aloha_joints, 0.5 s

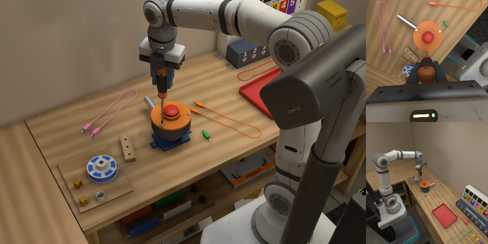R joints -16 6 103 0 71 -112, 484 119 1127, 1 0 -100, -79 -61 0, 31. Torso joints 469. Base. Camera -334 593 1920, 59 -39 -71, -53 -84 2
[-0.276, 0.097, 1.804, -0.004, 1.235, -1.955, 0.29, 0.469, 0.000, 0.000, 0.000]

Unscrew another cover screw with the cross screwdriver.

[-0.280, 0.085, 1.817, -0.004, 1.232, -0.787, 0.20, 0.469, 0.000, 0.000, 0.000]
